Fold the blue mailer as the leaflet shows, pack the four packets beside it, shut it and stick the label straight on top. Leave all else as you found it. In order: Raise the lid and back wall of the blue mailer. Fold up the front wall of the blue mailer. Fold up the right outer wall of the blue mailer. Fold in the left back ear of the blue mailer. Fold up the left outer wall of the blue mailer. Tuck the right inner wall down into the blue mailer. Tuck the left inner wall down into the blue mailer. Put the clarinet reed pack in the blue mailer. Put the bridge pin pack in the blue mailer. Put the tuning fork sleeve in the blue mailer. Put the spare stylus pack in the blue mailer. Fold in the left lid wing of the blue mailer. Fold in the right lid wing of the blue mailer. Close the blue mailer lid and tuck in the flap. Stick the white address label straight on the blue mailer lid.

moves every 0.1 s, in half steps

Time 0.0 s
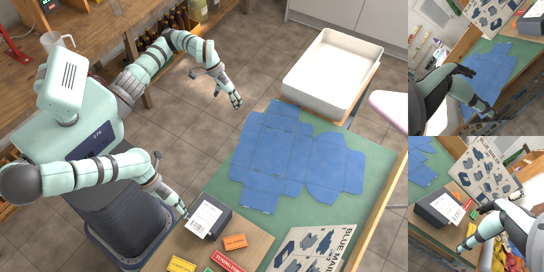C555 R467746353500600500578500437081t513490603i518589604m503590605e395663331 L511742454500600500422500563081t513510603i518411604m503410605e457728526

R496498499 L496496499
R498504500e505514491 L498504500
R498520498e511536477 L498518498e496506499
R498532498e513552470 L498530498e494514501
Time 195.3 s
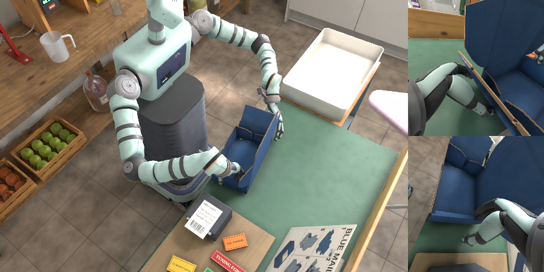C555 R511774389485598491588517544048t513507604i518572605m504564602e431753390 L550782447447564444422489562081t514506603i518411604m503410605e554766558

R498528500m500533502 L517500537512480486500
R500510500m499533501 L511500522509488491500t499503500
R502488500m499534501
R502470500499498508500i500499500m500530499
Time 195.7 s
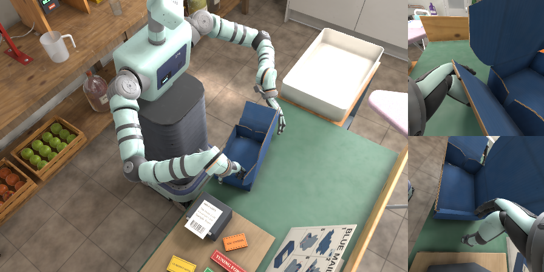C555 R511773389484598491588519545061t513507604i519579605m502582605e432751390 L553783452457571444416491553081t513511603i518411604m503410605e555765562

R499458504499496504500i499492500m501517498
R501466522501484496500i500497500m501491502
R504484541503472490500m500478503
R507494548506468489500i500501500m500477502
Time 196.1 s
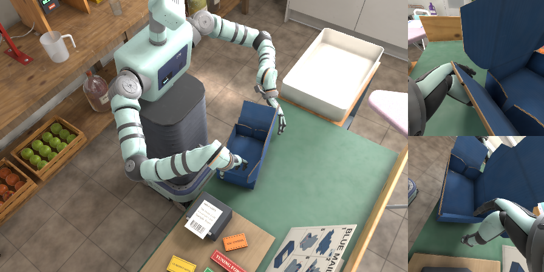C555 R512767394487599490582516555060t513506604i518571605m503587606e434748390 L553782452457571444416491553081t513511603i518411604m503410605e555764562

R511498548506468487500m500485500e520528513
R511500546504466486500
R509498546504466486500
R509498546506466487500
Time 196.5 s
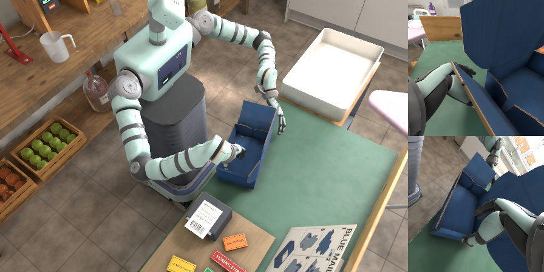C555 R515767404500600492566506575053t513506604i518572605m503573606e437753392 L553783452457571444416491553081t513511603i518411604m503410605e555764562

R510504544506468487500
R506536529503480492500
R500572512
R498590502e492566525
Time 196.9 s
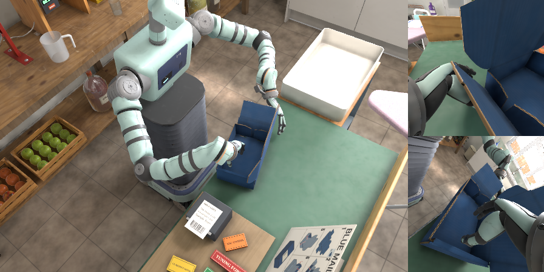C555 R517775410507600495554501584053t513506604i518572605m503572606e438761395 L553782452457571444416491553081t513511603i518411604m503410605e555764562

R498590500
R498568502500500500500
R498544502
R498534502
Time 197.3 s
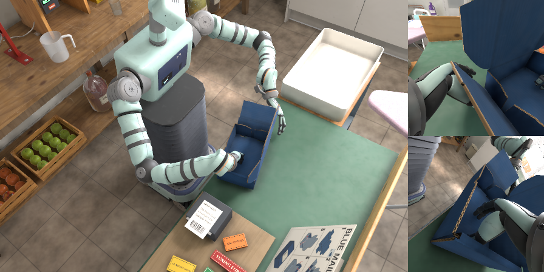C555 R517791410507600495554500584053t513506604i518572605m503572606e436771399 L553782452457571444416491553081t513511603i518411604m503410605e555764562

R498530502
R498518502
R498518500
hold
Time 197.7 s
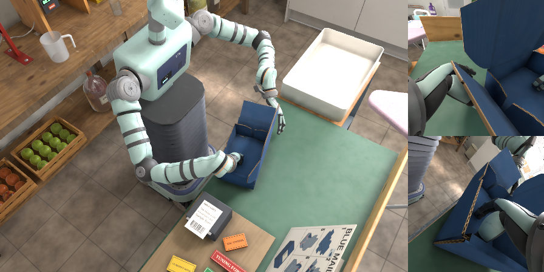C555 R517793411508600496554499584053t512506604i517571605m503572605e436773400 L553782452457571444416491553081t513511603i518411604m503410605e555765562

hold
Rt502501501 L492498487493508509500
Rt502502501i501501501 L482498473485514518500
Ri502501501 L477496466485512520500
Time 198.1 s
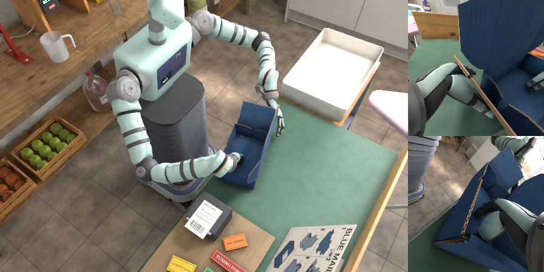C555 R517793411508600495554500584053t512506605i517571605m503572605e436773400 L551782449449564443420488558081t512511603i518411604m503410605e554766561

Rt502502500i502502501 L477494464487508522500
L487494476490502529500
L498494490491494533500t502500500
Rt502502500 L503492496493492533500
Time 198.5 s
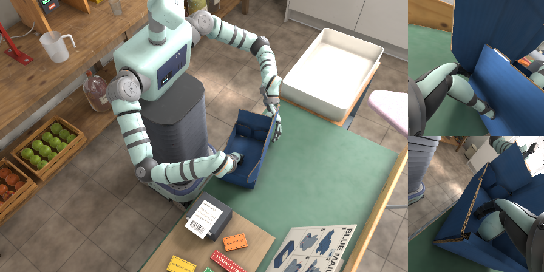C555 R517793410508600496554499584053t512506604i518572605m503572606e436773400 L548781444436547439424477561081t512511603i518411604m503410605e553769558

L502492498495490534500
L501492496501486531500t502499501
L499490492508482526500
Rt502503500i502502501 L498490490511476520500t501498501
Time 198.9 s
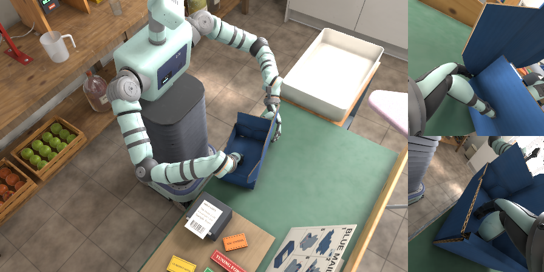C555 R517793410508600496554499584053t512506604i518571605m503572606e436773400 L548779443434532432426460553081t512511603i518411604m503410605e552770558

Ri502503501 L494490489514472516500
L490492486515470508500t504497501
R498518500498500502500 L488496484514468500500t506496502
L487498480513466492500
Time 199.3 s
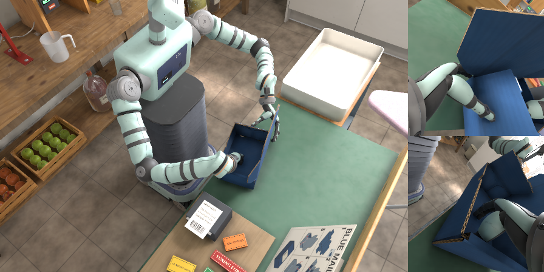C555 R517792410508600497554498584053t513506604i518570606m503572606e436773400 L547778441447535422420450532081t511514602i518411604m503410605e552769554

L489500482514468488500t505494502
Ri502504500 L488504486507476479500t503493502
Ri502504500 L489508492501484470500
Rt501502501 L492512497497492465500
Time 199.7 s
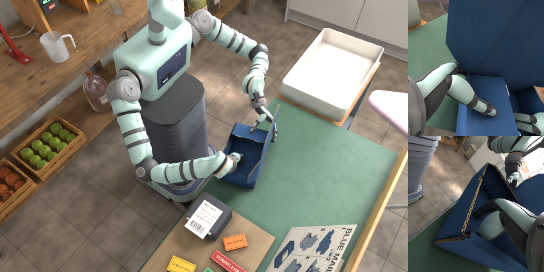C555 R517792410508600496554499584052t513507604i518571606m503572606e436773400 L545779439467544417409461515081t517510603i518411604m503410605e550772548

L492510499495500465500t498496501i499500500
R498518500i501504500 L495508503494510475500t497497501
L499504506492516487500t495499501
Ri501504500 L499504504495512493500t494501500
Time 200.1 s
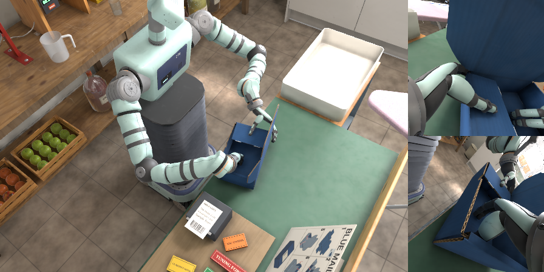C555 R517792410508600496554499584052t513508605i518572605m503572606e436773400 L545781439471545416405478521081t518506605i517410604m503410605e549774551

L500502502t493502499i501501500
Rt501501500 Lt492503499
Lt492503498
Rt501500500 Lt491504498
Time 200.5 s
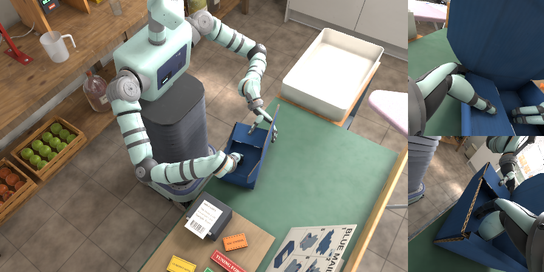C555 R517792410508600496554500584052t513508605i518572605m503572606e436773400 L545781439469545416405479523081t516508604i518412604m503410605e549774552

Lt491503498
R500514500
R500502500t501499500 Lt491502498i500501500
R502480502500498502500 Lt491502498i500503501
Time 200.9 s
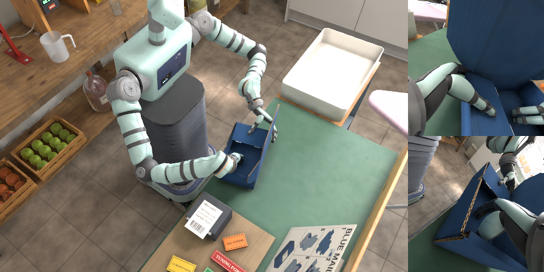C555 R517792410507600496554500584052t513508605i518573605m503572606e436772400 L545781439469545416405479523081t514510603i518412604m503410605e549774552

R509442509498492500500 Li500501501
R511410518498488500500t499499500i500499500e536448487 Lt491501499i500499501
R512404526500486500500i499497500 L497498506i500498500
R511414536500486498500
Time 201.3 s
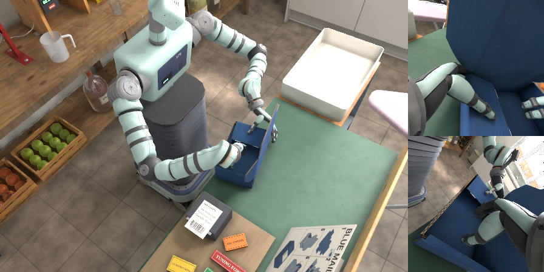C555 R520777413508600496547500588053t513507605i519574606m503572606e442762397 L545781439469545416405479523081t512513602i518411604m503410605e549774552

R504434557498488498500 Lt493498500
R501454577498490498500
R505476590501492496500 Lt494497500
R512492595501494496500e537516524 Lt494496501
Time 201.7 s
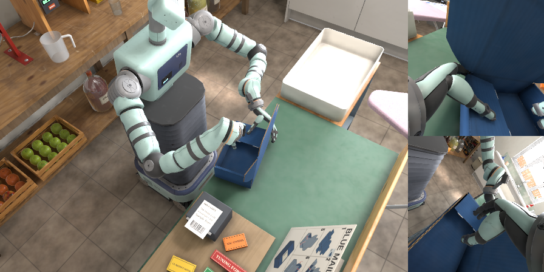C555 R521766429510599495540500592053t513507605i518572606m503572606e447757397 L545781439469545416405479523081t511513602i518411604m503410605e549774552

R516500597499494496500e542520531
R513504585499496496500e536516528 Lt495496501
R507500548e520510517 Lt495495501
Li501500500
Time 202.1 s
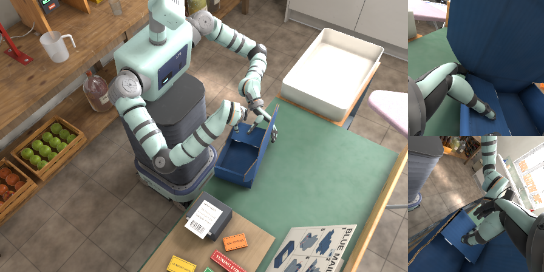C555 R524767445513599494537501593053t513507605i518572606m503572606e455760402 L545781439469545416405479524081t512512603i518411604m503410605e549774552

Lt495495501
R498500500
Lt495495501
Lt496494501
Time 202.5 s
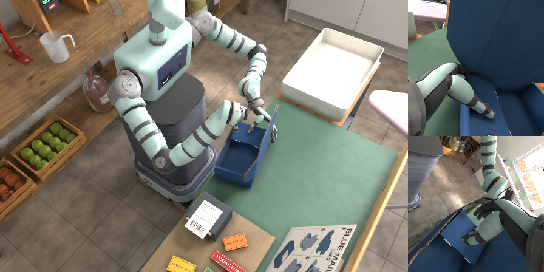C555 R524767445513599495537500593053t513507605i518572606m503572606e454760402 L545781439469545416405479524081t512512603i518411604m503410605e549774552

R498500500
hold
Li500499500
hold
R500498500
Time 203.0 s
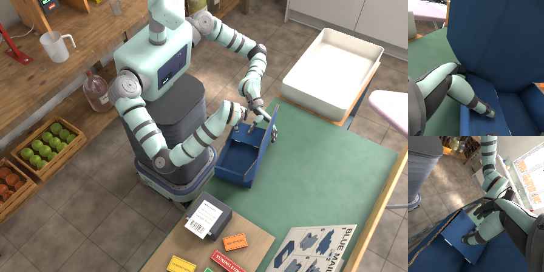C555 R524767445513599495537500593053t513507605i518572606m503572606e454760402 L545781439469545416405479524081t512511603i518410604m503410605e549774552

Lt496495501
hold
Lt496495501
Lt496495501
hold
Lt496494501
Li499501500
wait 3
Li501499500
hold
hold
Lt496495500
Li500501501
Lt495497500
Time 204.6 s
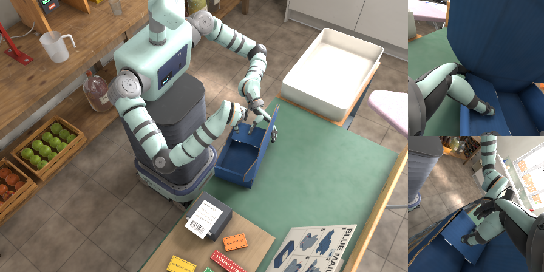C555 R524767445513599495537500593053t513507605i518572606m503572606e454760403 L545781439469545416405479524081t514507603i518410604m503410605e549774552

Lt495498499
Li500501500
hold
R497500504 Lt495497500
R498514514500502500500
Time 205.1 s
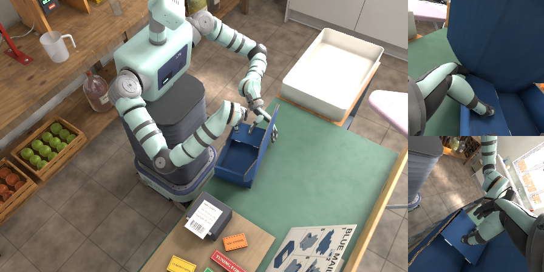C555 R524768446513599495538500593053t513507605i518572606m503572606e454761403 L545781439469545416405479523081t514508603i518413605m503410605e549774552

R501528520500504500500 Li500498499
R501536518 Li500497499
R498540512500502500500 Lt494497500
R497542506 Li500497499
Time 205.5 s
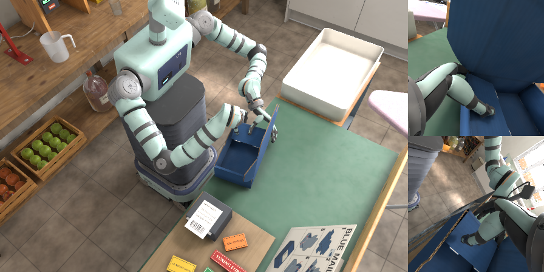C555 R524777449512599494540500592053t513507605i518572606m503572606e453767405 L545781439469545416405479523081t513507603i518411604m503410605e549774552

R498536502 L500498502502502500500
R500520500 L504496503502508510500
L507492505501512518500t496498500
L507490507501514522500t499499500i500501500
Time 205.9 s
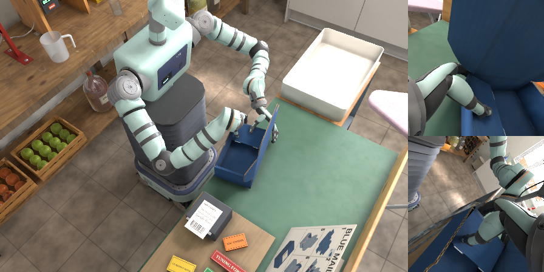C555 R524781449512599494540500592053t513507605i518572606m503572606e452770406 L546780440460542419409469529081t508505603i518410604m503410605e551771554

L507490507500516524500t501500501
L507490507500516524500t504504501
L507490505500516524500
L505488505501516522500t503504500
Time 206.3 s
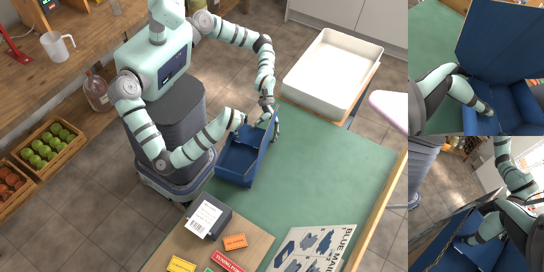C555 R524781449512599494540500592053t513506605i518572606m503572606e452770406 L547778441443533425421453539081t512509604i518411604m503410605e555765557

L505490505501514520500
L503492505502508512500
L500496502501502504500
hold
hold
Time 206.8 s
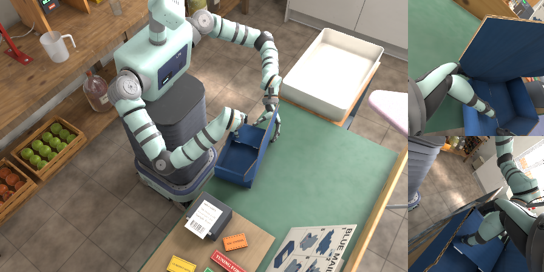C555 R524781449512599494540501592053t513506605i518572606m503572606e452770406 L547778442437529428427447542081t512510603i518411604m503410605e556761557

R498500502
hold
L496496501
L493494503
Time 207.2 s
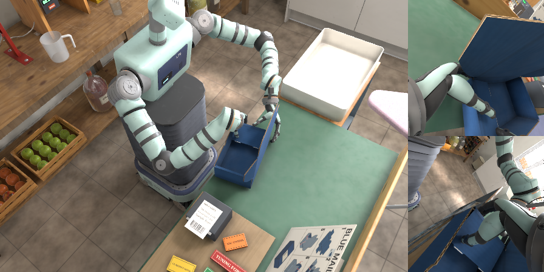C555 R524781449512599494540501592053t513506605i518572606m503572606e452770406 L547778442437529428427447542081t512510603i518411604m503410605e556761557

hold
hold
hold
R500504500t500505500i500496500m500495500
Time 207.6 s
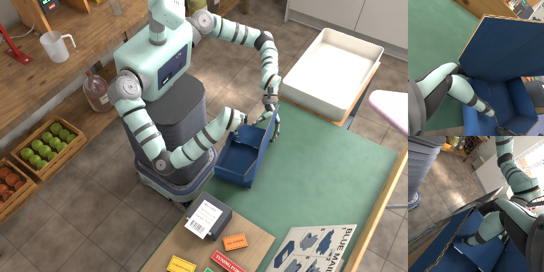C555 R524781449512599494540501592053t513506605i518572606m503572606e452770406 L547777442437529428427447542081t512510603i518411604m503410605e556761558

R502510498e500516510
R502512502i500496500m500495500
R501514506t500499500i500496500m500499500
R501516506i500495500
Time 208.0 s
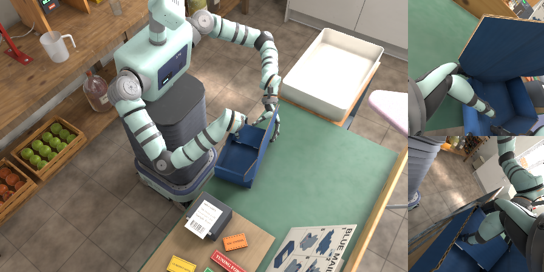C555 R525784449512599494540501592046t513508605i518567606m503568606e452772408 L547777442437529428427447542081t512510603i518411604m503410605e556761558

R501516506i500495500m500501500
R501514506i500495500
R501512506i500494500
R501510506i500494500
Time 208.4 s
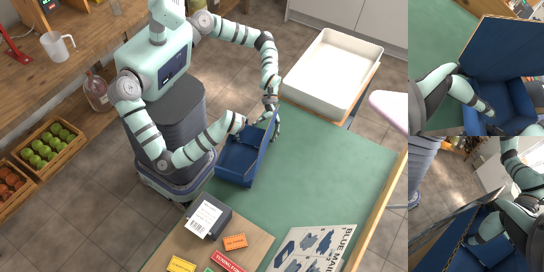C555 R526788450512599494540501592045t513507604i518561606m503568606e452775410 L547777442437529428427447542081t512510603i518411604m503410605e556761558

R499510506t500501500i500494500
R499508506i500493500
R501506506t500509500i500495499m500497499
R501504506t501510500
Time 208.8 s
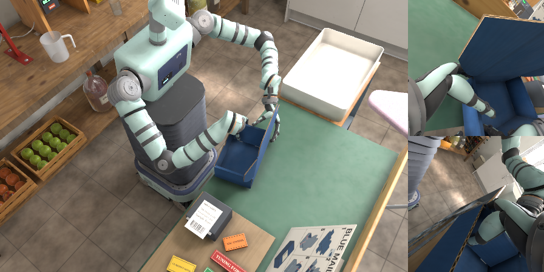C555 R526790452512599494540501592040t513509605i518555605m503567605e452776411 L547777442437529428427447542081t512510603i518411604m503410605e556761558

Rt501512499i500496498m500495499
R501498506t501511499i500495499m500496500
R501498508t500510499i500493499m500495500
R501496508t500510499i499491498m500495500
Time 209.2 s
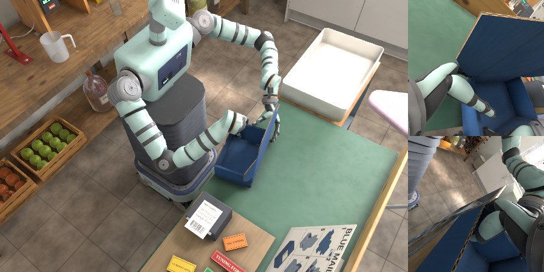C555 R527790453512599494540500592028t513516604i518552605m504562605e452776411 L547777442437529428427447542081t512510603i518411604m503410605e556761558

R501496506t500510498i499490497m500495499
R499498504t500512498i499490497m500495499
Rt501514497i500489497m500496499
Rt501515497i500488497m500497500
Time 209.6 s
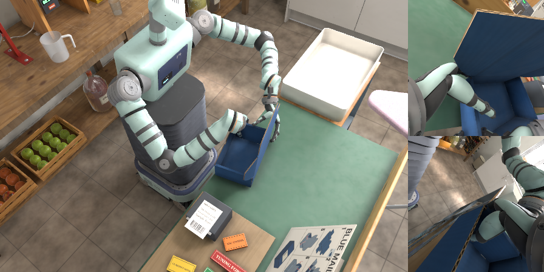C555 R527790454512599494540500592024t513517604i518551605m504556604e453776412 L547777442437529428427447542081t512510603i518411604m503410605e556761558

Rt501516497i500487496m500497500
Rt501518496i499485495m500497500
Rt502519495i499484494m500496499
Rt502521495i499482494m500496499
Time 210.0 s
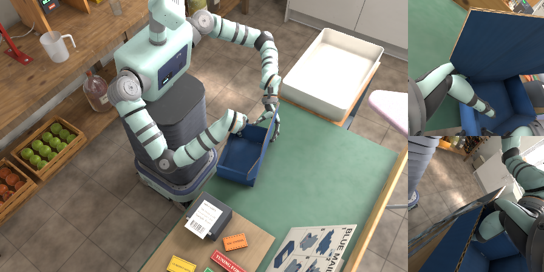C555 R527790454512599494540500592022t512518604i519551606m504553604e453776412 L547777442437529428427447542081t512510603i518411604m503410605e556761558

Rt502522494i498482493
Rt503523494i497481493 L503496507t500497501i500507502m500503500
Rt504525493m500497499 L522492540497506504500t500492501i500513501m500508500
Rt506526492i501481492 L541488577495512505500t500488501i500516501m500512500
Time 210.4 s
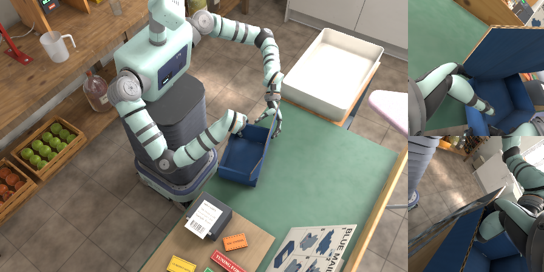C555 R527790453512599495539500592021t510518604i514550606m503552604e453776412 L550776448434527430429446545075t513505605i517421605m503415605e557760562

Rt506527492i503480491m500497499 L541484601495510503500t500488500i500512500m500498500
Rt506527491i502479490m500496498 L527480605t500489500i500505500
L484460580t500490500i500505500
Rt506528490i501476490m500494498 L446442552500502498500t500494500i500504500
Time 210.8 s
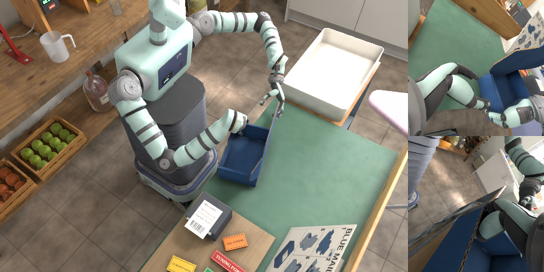C555 R527790454512599494540500592009t512526603i518545604m503549602e453776412 L552770468432526431431446548058t513492605i517430605m503412605e555753581

L443448528503508492500i500502500m500502500
Ri498480490m500495499 L460464512504514484500t501485498i500510499m500508500
Rt504525489i498477488m501495499 L478480501506518477500t500499500i500501500m500504500
Rt504527488i498476488m501495499 L487490494506522473500m500508500
